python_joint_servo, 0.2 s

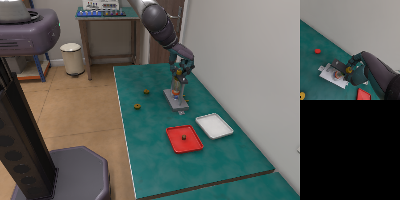R joints -35 78 -64 105 -52 -54 91, 587 -68 142, 2 1 -100, 100 -1 2, 23, tips 15 28 124, 24 66 126, 6 66 125, -11 43 56, -22 42 51. Torso joints 820. Base. Camera 306 -677 485, 21 78 -59, 97 -23 5
arm.servo_j([-0.617, 1.354, -1.122, 1.837, -0.910, -0.936, 1.586])
arm.gripper.move(0.023)
arm.move_thumb(0.015, 0.028, 0.124)
arm.move_index(0.024, 0.066, 0.126)
arm.move_middle(0.006, 0.066, 0.125)
arm.move_ring(-0.011, 0.043, 0.056)
arm.move_little(-0.022, 0.042, 0.051)
torso.move(0.820)
base.move(0.000, 0.000, 0.000)

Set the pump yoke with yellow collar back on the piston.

arm.servo_j([-0.614, 1.360, -1.116, 1.835, -0.899, -0.936, 1.579])
arm.gripper.move(0.008)
arm.move_thumb(0.017, 0.044, 0.120)
arm.move_index(0.023, 0.057, 0.123)
arm.move_middle(0.006, 0.059, 0.122)
arm.move_ring(-0.010, 0.043, 0.056)
arm.move_little(-0.022, 0.042, 0.052)
